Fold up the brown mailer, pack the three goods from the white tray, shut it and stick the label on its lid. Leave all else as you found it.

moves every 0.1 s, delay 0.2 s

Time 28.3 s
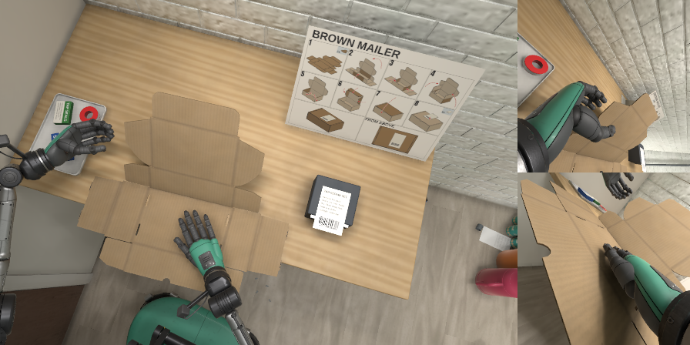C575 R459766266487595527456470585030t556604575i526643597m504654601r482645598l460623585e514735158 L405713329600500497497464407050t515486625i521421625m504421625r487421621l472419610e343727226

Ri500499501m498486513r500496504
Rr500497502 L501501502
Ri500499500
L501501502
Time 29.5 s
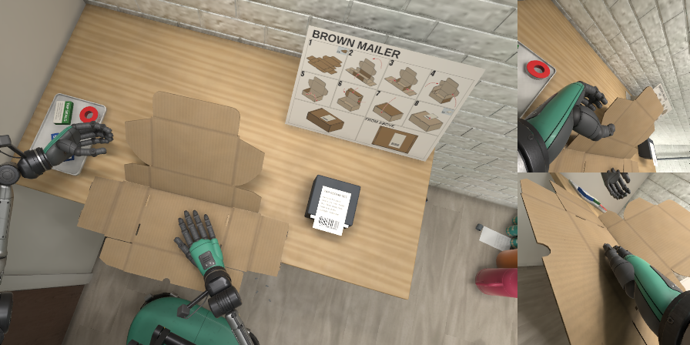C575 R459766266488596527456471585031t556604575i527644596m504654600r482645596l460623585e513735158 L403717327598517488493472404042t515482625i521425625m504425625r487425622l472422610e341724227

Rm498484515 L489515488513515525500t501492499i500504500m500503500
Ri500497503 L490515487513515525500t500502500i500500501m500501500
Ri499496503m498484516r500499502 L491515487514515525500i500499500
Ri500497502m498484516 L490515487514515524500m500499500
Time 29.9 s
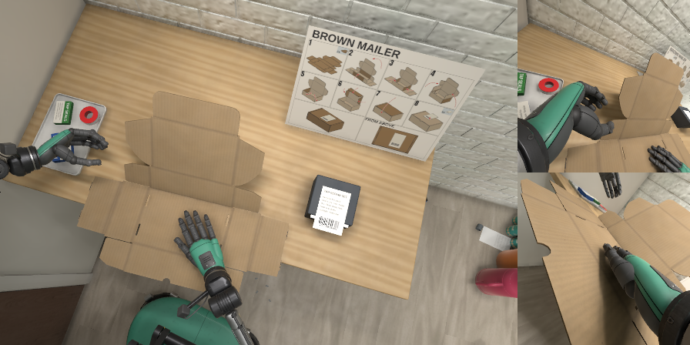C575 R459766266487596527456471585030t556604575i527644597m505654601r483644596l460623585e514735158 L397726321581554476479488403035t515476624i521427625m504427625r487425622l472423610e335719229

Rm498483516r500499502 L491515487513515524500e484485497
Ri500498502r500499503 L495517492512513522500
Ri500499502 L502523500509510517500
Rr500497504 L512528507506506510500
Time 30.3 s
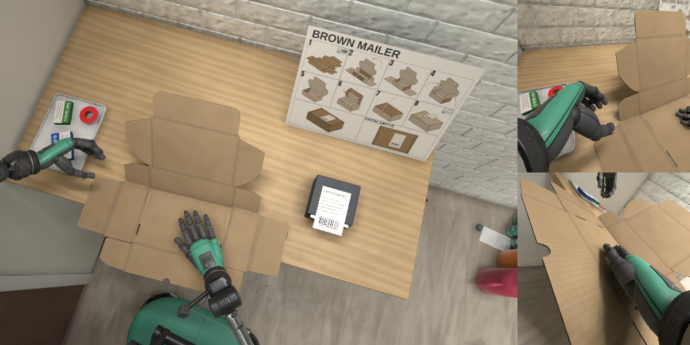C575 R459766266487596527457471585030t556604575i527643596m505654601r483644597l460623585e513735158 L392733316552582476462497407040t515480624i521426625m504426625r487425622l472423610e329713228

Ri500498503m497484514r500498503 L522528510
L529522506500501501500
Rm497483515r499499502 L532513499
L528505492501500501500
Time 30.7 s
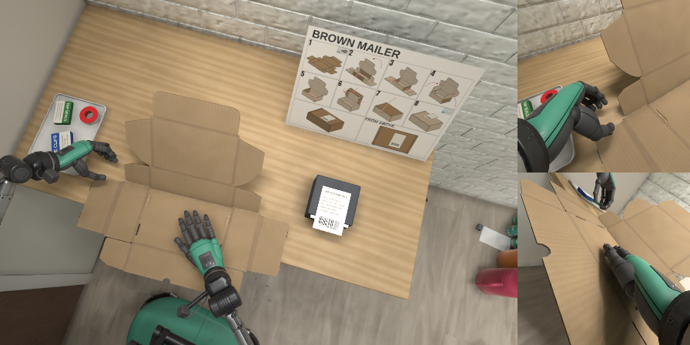C575 R459766266488596527457470585030t556604575i527643597m504654601r483645598l460623585e513735158 L400744319543587477457498410040t515480624i521426625m504426625r487425622l472423610e335716232

Rr499499501 L519500485503501503500
Rr500497503 L508496479505503505500
L499492473507505507500
Rr500499501 L498490469509507509500
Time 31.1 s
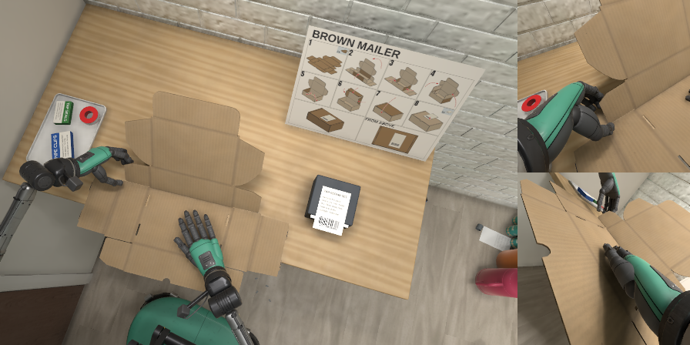C575 R459766266487596527456470585030t556604575i527643597m504654601r482645598l460623585e513735158 L408745313539590480455500411040t515480624i521425625m504426625r487425622l472423610e334717230

Rr500499501 L504492466512509512500
L513494468514509513500i500502500
Rm498483516 L522495473515508514500
L529497480514505513500
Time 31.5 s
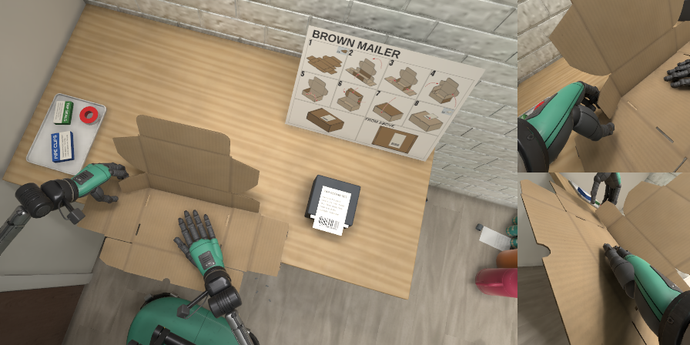C575 R459766266487596527456470585030t556604575i527643597m504654601r482645597l460623585e513735158 L408741299523597494446508416040t515480624i521425625m504426625r487425622l472423610e325713223

L534498488510500510500
L536501496506494507500
L536505504503490503500i500500501
Rm498482516 L533509509501490501500
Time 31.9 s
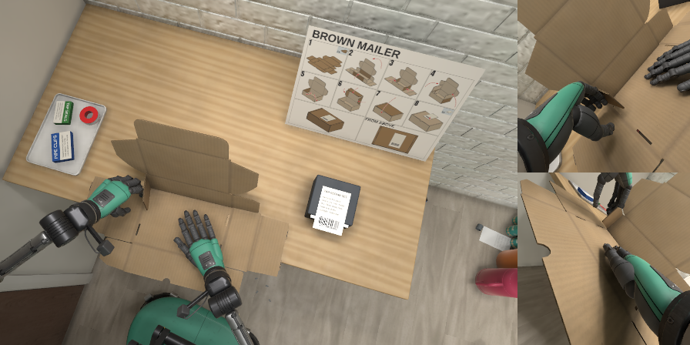C575 R459766266487596527456471585030t556604575i527643597m504654601r482645597l460623585e513735158 L420741294508599509444512418039t515480624i521427625m504426625r487425622l472423610e332717227

L526511511500493500500
L516508509500496500500i500499500
Rr500498502 Li501498500
L496497498500501500500
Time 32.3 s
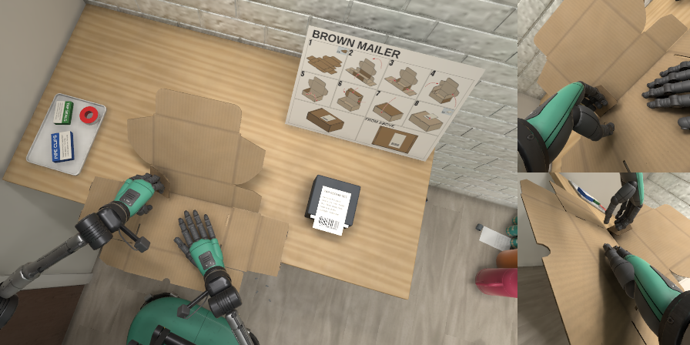C575 R459766266487596527456470585030t556604575i527643597m504654602r482645597l460623585e513735158 L431744297506599511454512412039t515480624i521427626m504426625r487425622l472423610e345724231

L485489493500504500500i500498500
L478482491500507500500i500498500
L475476493499508500500
L474471497499510500500
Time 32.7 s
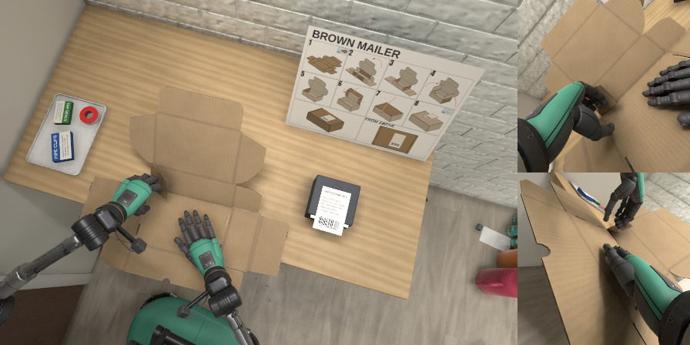C575 R459766266487595527456470585030t556604575i527643597m504654602r482645597l460623585e513735158 L426740295507599511449513415040t515480624i521426626m504426625r487425622l472423610e338720230

Rr501499502 L473469502499513499500i500501500
L478472506499517498500
Ri500498502m497482516 L488481509499523499500
Rr500499501 L497489512500527499500
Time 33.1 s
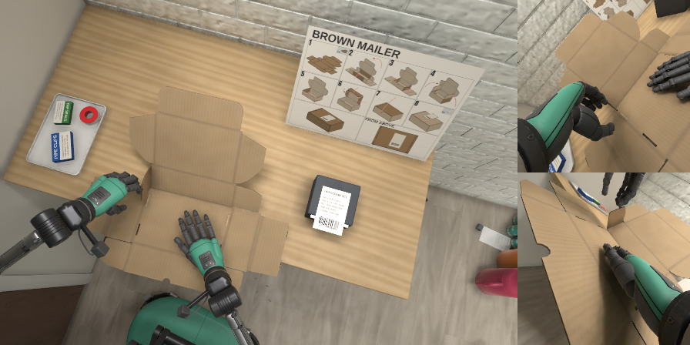C575 R459766266487596527456470585030t556604575i527643597m504654602r483645598l460623585e513735158 L416728294509599509434513426040t515480624i521426626m504426625r487425622l472423610e327710229

Rr500499500 L502494512501530499500
Rr500499501 L505496511501531499500
Rr500498501 L507496509501531499500
L507496506501531499500
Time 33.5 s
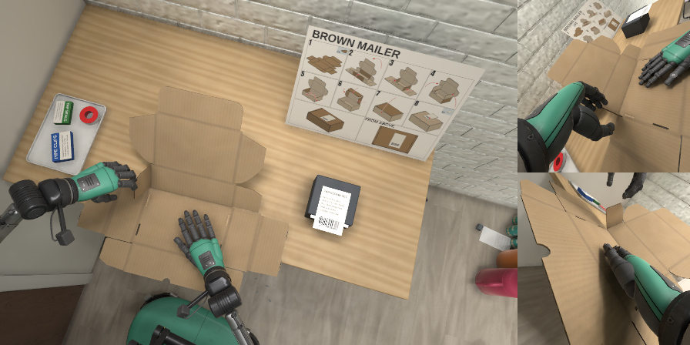C575 R459766266487596527457470585030t556604575i527643597m504654602r482645597l460623585e513735158 L416724298513599505410514460040t515480624i521426626m504426625r487425622l472423610e330708233

Ri500498501m498481516 L508496504502532499500
L507497503502526499500
Ri500498502r500500501 L504498502501514500500
Ri500500501
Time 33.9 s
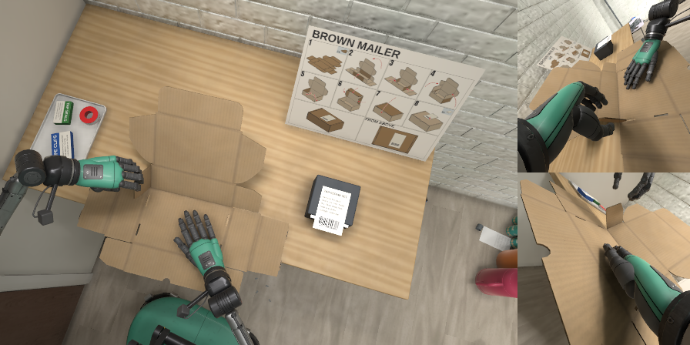C575 R459766266487596527456470585029t556604575i527643597m504653602r482644597l460623585e513735158 L419722300516599501401516502040t515480624i521426626m504426625r487425622l472423610e340708242

Rm497481517r500499502
Ri500498502r500498502
Le506507499
Le516517498
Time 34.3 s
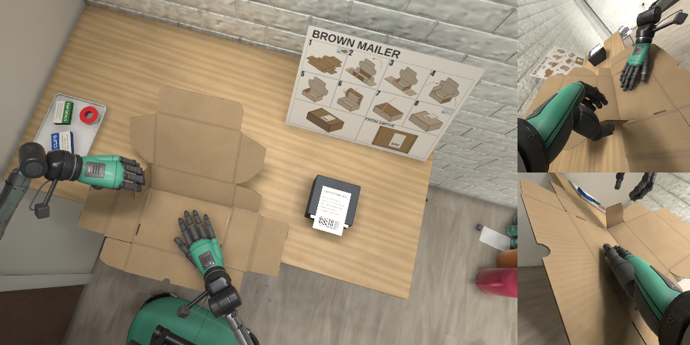C575 R459766266488596527456471585030t556604575i527643596m504654601r482645597l460623585e513735158 L419722300516599501401516506040t515480624i521426626m504426625r487425622l472423610e341708242

Ri499497503 L501501501e524524498
L501502501e528525497
Ri500497504 Le531523497
L501501500e534520497
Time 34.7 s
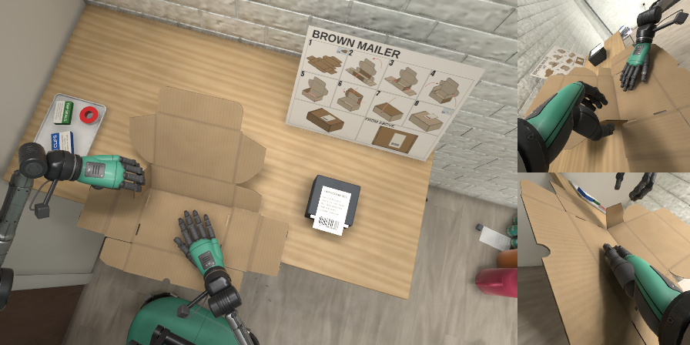C575 R459766266487596527456470585029t556604575i526643597m504654602r482645597l460623585e513735158 L419722300516599501401516506040t515480624i521426626m504426625r487425622l472423610e349717241

Rm498481517 L501501500499500501500e536518497
Ri500499502 L501501500e537514498
Le528509499
Rr500498502
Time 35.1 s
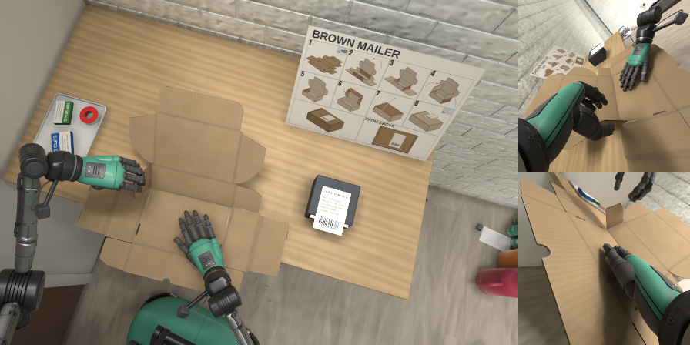C575 R459766266487596527456470585030t556604575i527643597m504653602r482644598l460623585e513735158 L419722300516599501401516505040t515480624i521426626m504426625r487425622l472423610e364725240

hold
Ri500496504
Rr500498503
Ri500497503 L501501501t500499500i500503500m500502500r500502500
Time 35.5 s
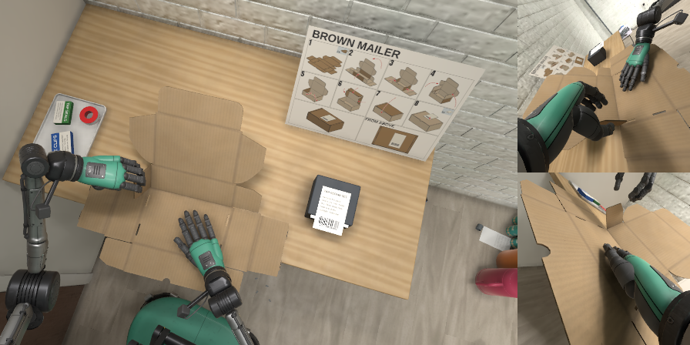C575 R459766266487595527456470585030t556604575i527643598m504653602r482644598l460623585e514735158 L419722300516599501401516505040t515480624i521426626m504426625r487425622l472423610e367726240

Ri500499500r500499502 L501511503t500495500i500506500m500505500r500505500l500504500e493500498
L502523506499500500500i500507500m500505500r500505500e483500496
Rr500499501 L501531507t500496500i500507500m500505500r500505500l500504500e480500495
Ri500499502r501497503 L501531507t500496500i500507500m500505500r500505500l500504500e488502494
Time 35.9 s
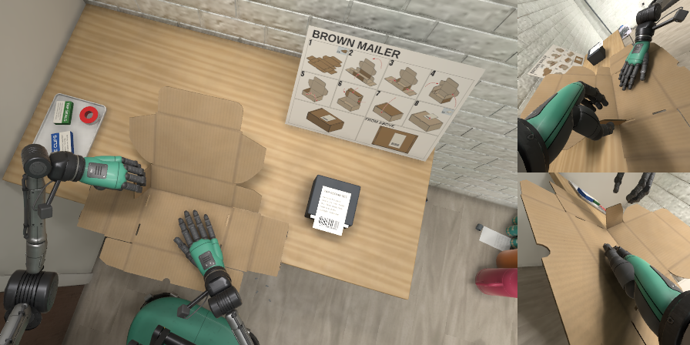C575 R459766266487595527456470585029t556604575i527643597m504653602r482645598l460623585e513735158 L419726301516599500401515505031t515477624i521431626m504430625r487429622l472426610e364725239

Ri500498502r501498502 L502525505i500507500m500505500r500505500l500504500e496503495
Ri500499502m498481516r500499501 L502517504t500496500i500507499m500505500r500505500l500505500
Ri500499501 L501509502t500496500i500507499m500505500r500505500l500505500
Ri500499501r500499501 L500504501499500500500t500496500i500506500m500505500r500505500l500506500
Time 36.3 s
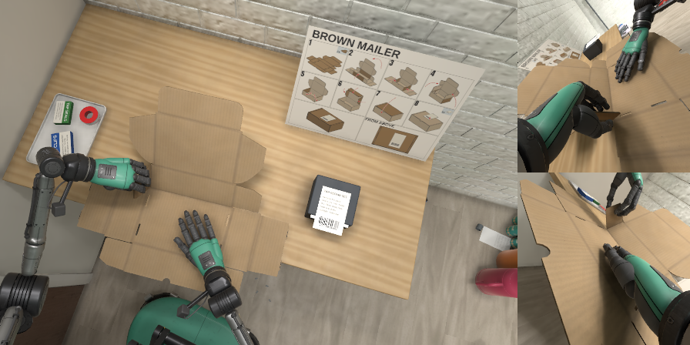C575 R459766266487595527457470585030t556604575i527643597m504653602r483645598l460623585e513735158 L420737303516599500401516505020t515473624i521440626m504436625r487436622l472431610e361726237

Ri500499501 Lt500496500i500504500m500505500r500505500l500506500
Lt500501500i500505500m500505500r500505500l501501500
Li500504500m500505500r500501500
Lm500505500
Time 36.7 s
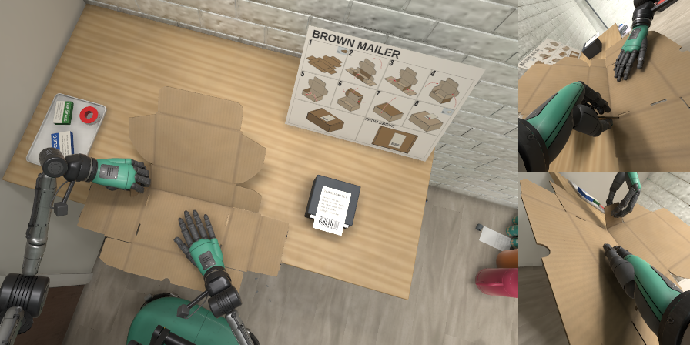C575 R459766266487596527456470585030t556604575i527644597m504653602r483645597l460623585e513735158 L420737303516599499401516505012t515471625i521447626m504442626r487441622l472436610e361726237

Lm500505500
Lt501493499i499503499m500501499r500502499l500501499
L501501501500499500500t501487497i499506497m500501498l500502499
L501501499501499500500t502481494i499509496m500502497r501503499
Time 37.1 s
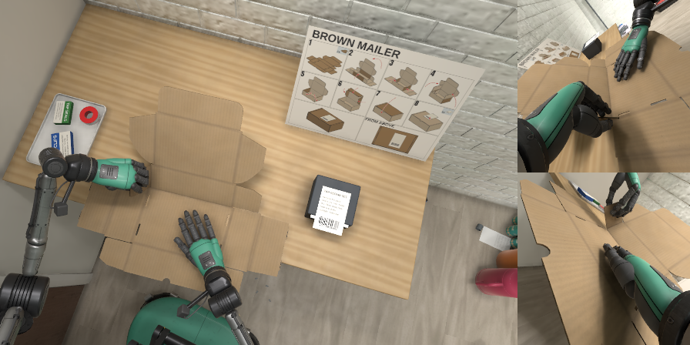C575 R459766266487596527456470585030t556604575i527643597m504653602r483645597l460623585e513735158 L420738303516599499401516505008t515471624i521450625m504448625r487440622l473435609e361726237

Rm497481517 L502503495503499500500t502484495m500503498l500501500
L503505490506499500500m500505498r501504498
L505507487508498500500l500502500
L507509486510498500500i499507497r500503499
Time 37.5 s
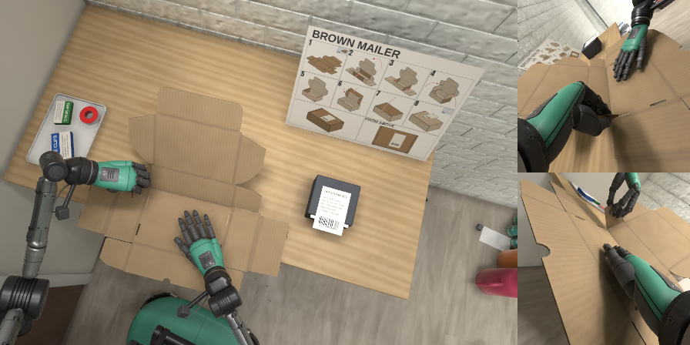C575 R459766266487596527456470585030t556604575i527644597m504654602r483645597l460623585e513735158 L421738301516599504401516505001t515466623i521454624m504447624r488441622l473435609e360729234

L510511487511497500500r500501500
L512512488511497500500
L513513491511497499500
L514514494510498498500i500510496m500502499
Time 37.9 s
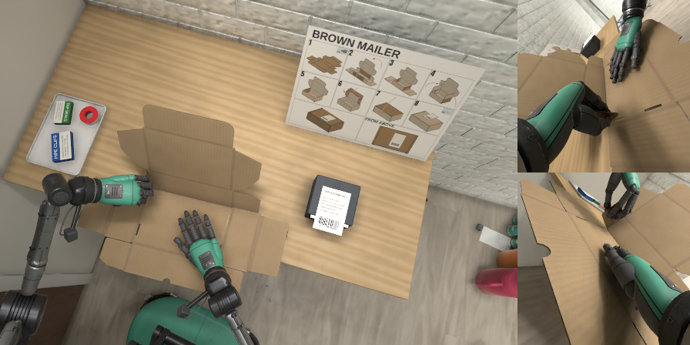C575 R459766266488596527456471585030t556604575i527644597m504654601r482645597l460623585e513735158 L424741295516597520401516504000t515465623i520452624m504449624r488443621l473437609e357734224

L513515497508499496500
Rm498480518 L511517499506500493500
L507517500504500494500t499490497i499513494
L504517501502500496500i499511495
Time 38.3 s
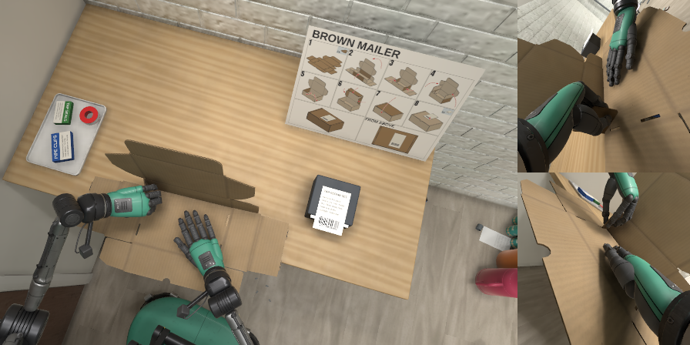C575 R459766266488596527456471585030t556604575i527644597m504654601r482645597l460623585e513735158 L429746293521592532402521504000t517464623i521450625m504450623r488443621l473437609e357738216

L503517503
L502521502t500486496i497509497
L503518502
Rm499480517
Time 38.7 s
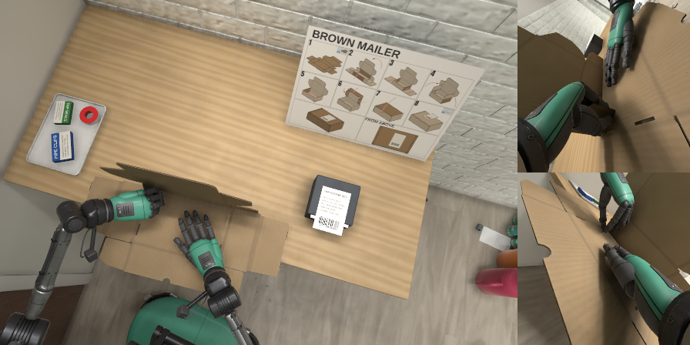C575 R459766266488596527457471585030t556604575i526644597m504654602r482645597l460623585e513735158 L429748293524590535403525503000t515464623i522450625m504451623r488443621l473437609e356740213

hold
L503515504
hold
R503506496497498500500
R503499492500496501500m500480517
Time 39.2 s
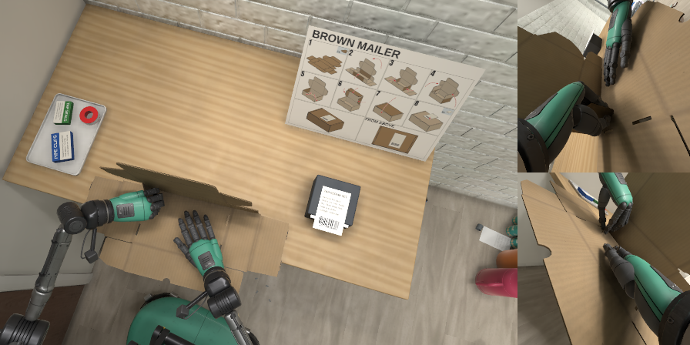C575 R459766266488596526457471585030t556604575i526644597m504654602r482645597l460623585e513735158 L429749293524590535403524503000t514463622i521448626m504450623r488443621l473437609e356740212

R503493489502495502500m501481516r500499500
R502490488503495503500i500501499m502484513r500501499
R504486483503494503500m502488509
R506482476501494502500m502494504
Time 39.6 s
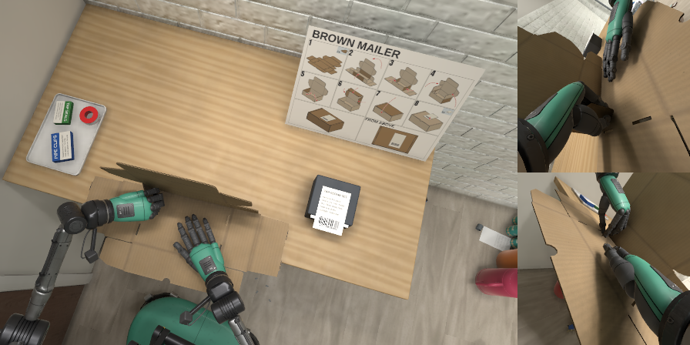C575 R460763262484594530453466581023t556604575i527643598m502640614r482643599l460623585e518734153 L429749293523591535403524503000t514464622i521448626m504450623r488443621l473437609e356740212

R508481470500494501500m501511492
R508481467499493500500m500516488
R506487477499495500500m500515488
R503495492m500508492
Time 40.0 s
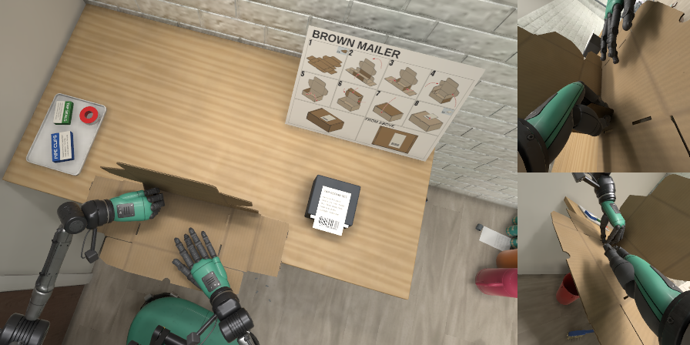C575 R462755251479592532447462576023t556604575i527644597m504639615r482645598l460623585e527727144 L429749293524590535403524503000t514463622i521448626m504450623r488443621l473437609e356740212

Rm500505494
Rm500504495
hold
hold
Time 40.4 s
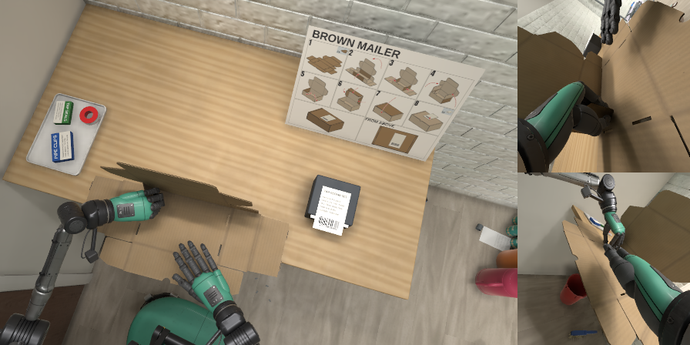C575 R463752246478593531445462574029t556604575i527644597m504651604r482645598l460623585e529726142 L429749293524590535403524503000t514463622i521448626m504450623r488443621l473437609e356740212

R501502503
R502502505
R502502505
hold
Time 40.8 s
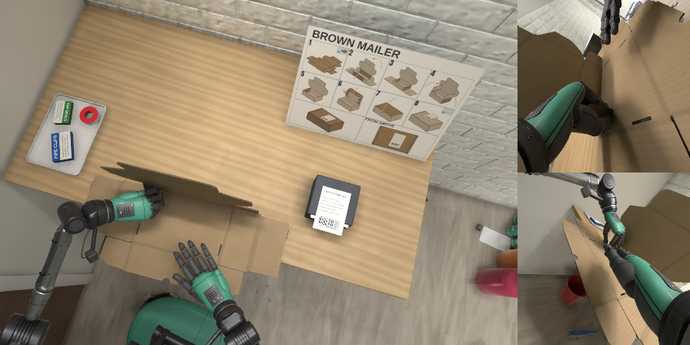C575 R463752247478593531445462575030t556604575i527644597m504653602r482645598l460623585e529726143 L429749293524590536403524503000t514463622i521448626m504450623r488443621l473437609e356740212

hold
hold
Re507493503
Re515485507
R501502503e518480509
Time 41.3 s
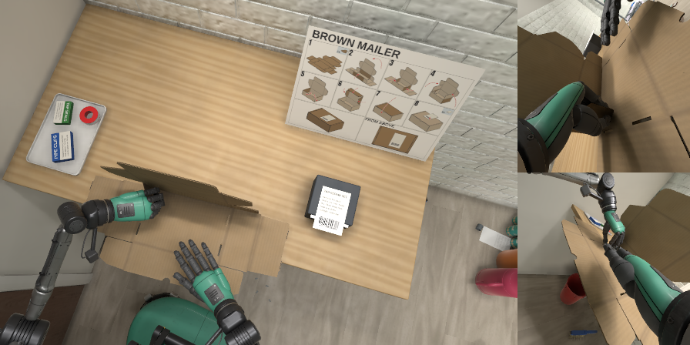C575 R463752247478593531445462575030t556604575i527644597m504653602r482645598l460623585e530725143 L429749293524590536403524503000t514463622i521448626m504450623r488443621l473437609e356740212

R500502502e517479510
Re515479510
Re512481509
hold
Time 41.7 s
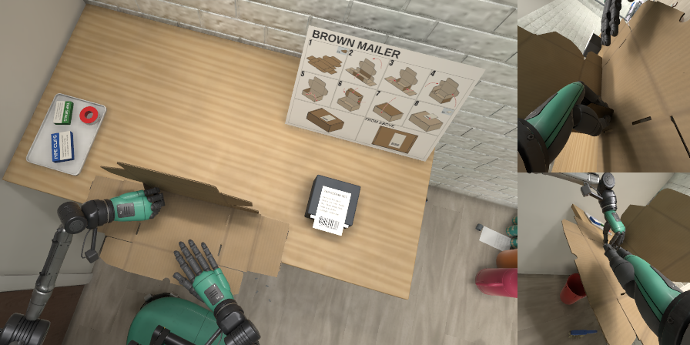C575 R463753247478593531445462575030t556604575i527644597m504653602r482645598l460623585e537716147 L430749293524590536403524503000t514463622i521448626m504450623r488443621l473437609e356740212

hold
hold
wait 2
L503515504
L503515504499502500500 B499498502
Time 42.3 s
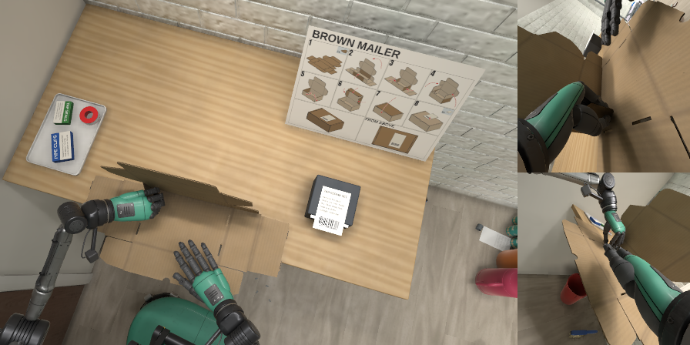C575 R463752247478593531445462575030t556604575i527644597m504653602r482645598l460623585e538713148 L430749293524590536403524503000t514463622i521448626m504450623r488443621l473437609e356740212

L503515505 B499496503
L503515506 B499495504
L503515506498502500500 B499495504
L503515508498503499500 B498494505
L503515508 B497492506
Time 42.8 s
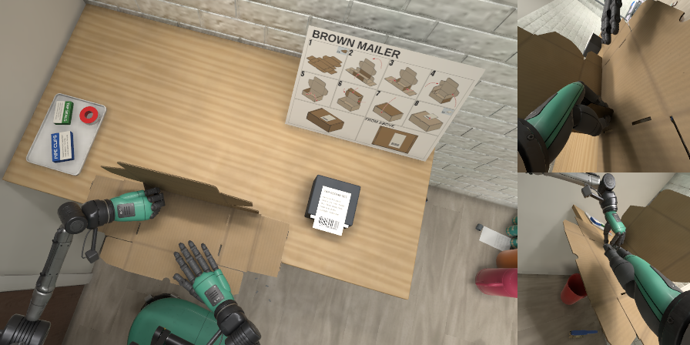C575 R463752246478593531444462574030t556604575i527644597m504653602r482645598l460623585e540713148 L430749293523590536403524503000t514463622i521448626m504450623r488443621l473437609e357739212

L503515509499503500500 B497491508
L503515509 B497490509
L503515510498503500500 B497489509
L502515511498503499500 B497488510
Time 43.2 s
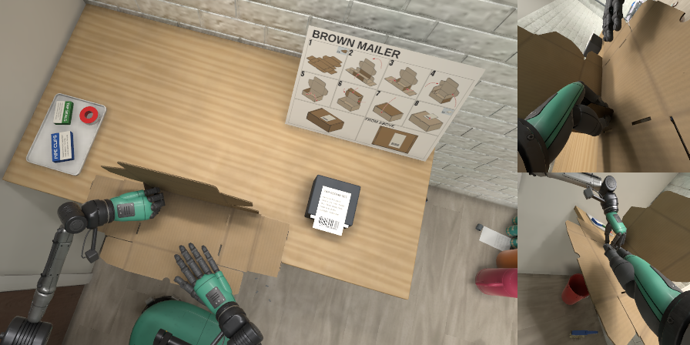C575 R464752245477593530443462573030t556604575i527644597m504653602r482645598l460623585e543713148 L430749293523590536403524504000t514463622i521448626m504450623r488443621l473437609e360739210

L503515511498504499500 B496487511
L503515512498504500500 B496486511
L503515512499504500500 B496486512
L503515512499504499500 B496486513
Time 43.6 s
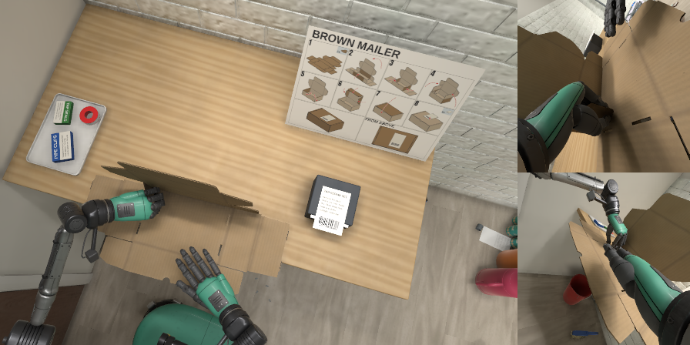C575 R465752242477593530441462571030t556604575i527644597m504653602r482645598l460623585e547713148 L430749293524590535403524504000t514463622i521448626m504450623r488443621l473437609e363737209

R501502503 L503515512498504499500 B495485513
L502515513498504500500 B495484513
L502515513498504500500 B495483513
L503515512498504500500 B496483514
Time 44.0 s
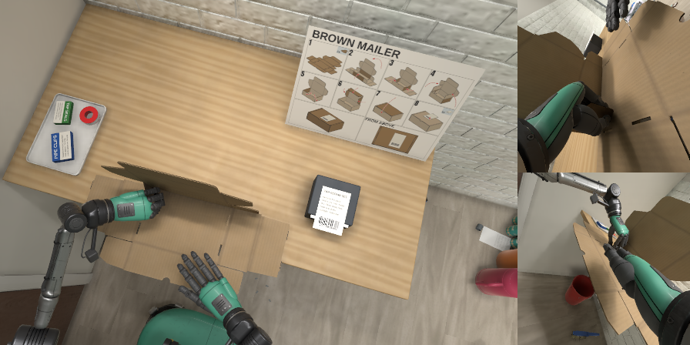C575 R467753240475593529438462569030t556604575i527644597m504653602r482645598l460623585e553713149 L430749293524590536403524504000t514463622i521448626m504450623r488443621l473437609e367735206

L503515512498504499500 B495483514
L503515513498504499500 B495483514
L503515512499504500500 B495483514
L503515512499504500500 B495484514
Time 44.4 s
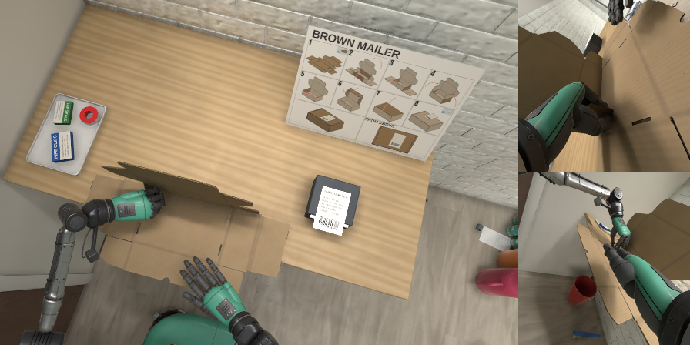C575 R470753237474593528435462566030t556604575i527644597m504653602r482645598l460623585e558713149 L430749293524590535403524503000t513463622i521448626m504450623r488443621l473437609e373733204

L503515512498504499500 B495484514
L502515512498504499500 B496484514
L502515511498504500500 B496484514
L503515511498504500500 B495484513
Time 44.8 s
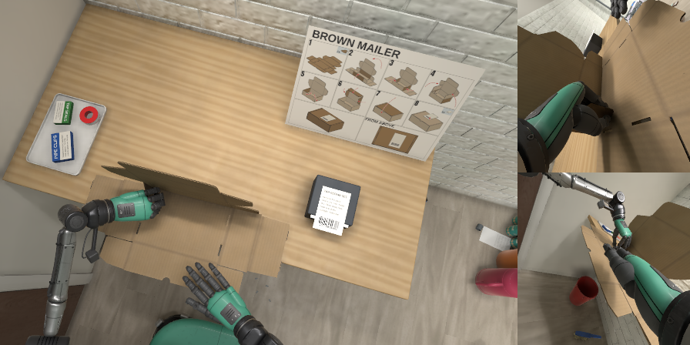C575 R472753234473593527433462564030t556604575i527644597m504653602r482645598l460623585e564713150 L430749293524590536403524503000t513463622i521448626m504450623r488443621l473437609e378730202

L502515511498504500500 B495485512
L502515510498504499500 B496486512
L503515509498504499500 B496486512
L503515509 B496487511
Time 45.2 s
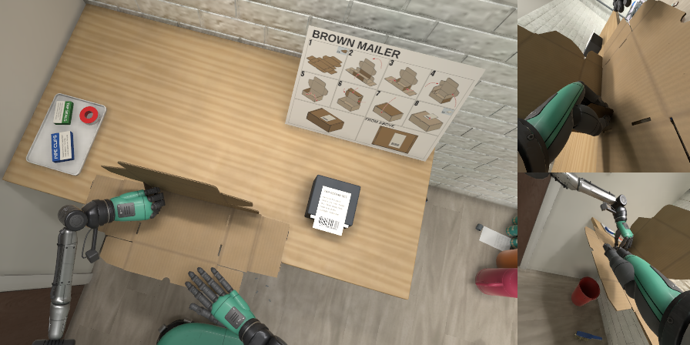C575 R474753231472593526430462561030t556604575i527644597m504653602r482645598l460623585e569713151 L430749293523590536403524503000t513463622i521448626m504450623r488443621l473437609e383727201

L503515508499503500500 B496488510
L502515507498504500500 B497489509
L502515506498504500500 B497489508
L503515506 B498491508
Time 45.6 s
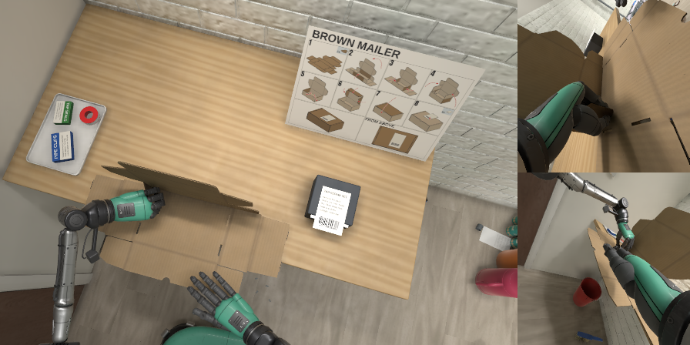C575 R476753229471593525428462559030t556604575i527644597m504653602r482645598l460623585e573713152 L430749294523590536403524503000t513463622i521448626m504450623r488443621l473437609e387725200

L503515505498503499500 B498492507
L502516504 B498493506
L502516504 B498494505
L503515503498502500500 B498495504
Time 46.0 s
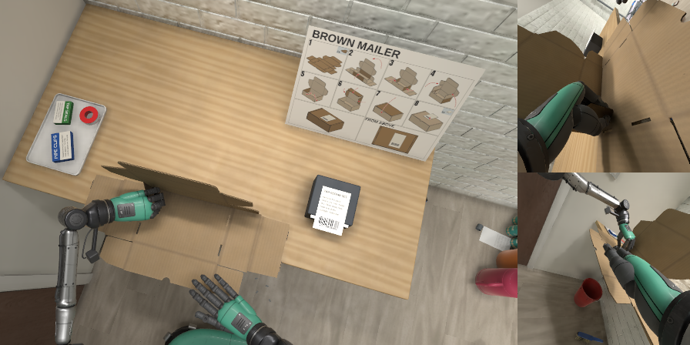C575 R477753228471593524427462557030t556604575i527644597m504653602r482645598l460623585e576713153 L430749294524590536403524503000t513463622i521448626m504450623r488443621l473437609e390723199

hold
B499498501
L502516500
hold
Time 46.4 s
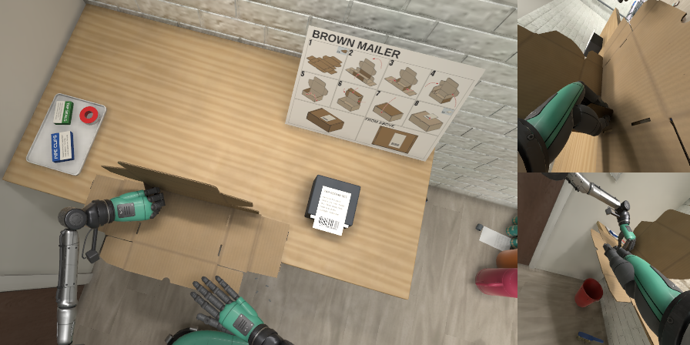C575 R478753227471593524427462557030t556604575i527644597m504653602r482645598l460623585e577713153 L430749294523590536403524503000t513463622i521448626m504450623r488443621l473437609e391722199

L503515499498502500500
hold
hold
R480510497505501502500 L500506502500500500500
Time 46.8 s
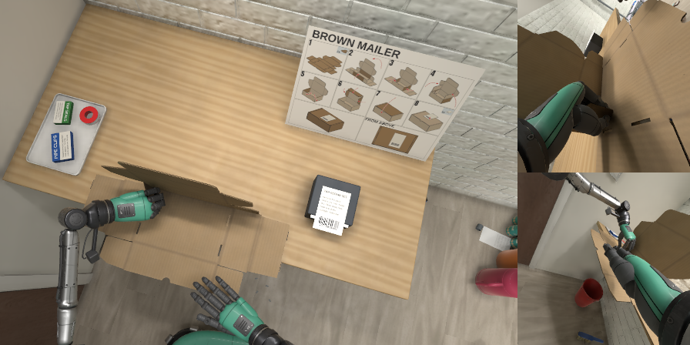C575 R478753227471593524427462556030t556604575i527644597m504653602r482645598l460623585e578713153 L430749294523590536403524503000t513463622i521448626m504450623r488443621l473437609e391721199

R459518493511502503500 L500510502
R449522491514503504500 L500513502
R449521492514503504500 L500515500
R452525493513503504500 L501516500
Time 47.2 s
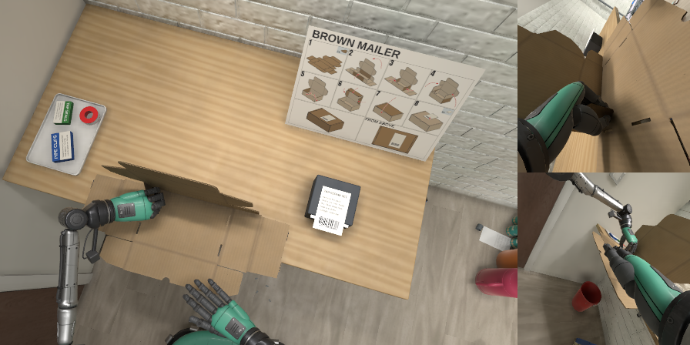C575 R467757225468589533429455553030t556604575i527644597m504653602r482645598l460623585e567727149 L430748294523590537403523503000t514463622i521448626m504450623r488443621l473437609e391722199

R456530496511503503500 L501516501
R464538500507502502500
R472543504
R482537512
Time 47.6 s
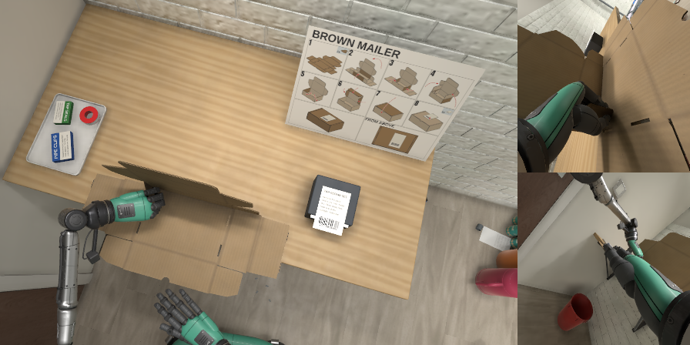C575 R448768223466581548433443548030t556604575i527644597m504653602r482645598l460623585e546742138 L430749294523590538403524503000t513463622i521448626m504450623r488443621l473437609e391722199

R489525520
R496511527
R500500529
R501488523499500499500
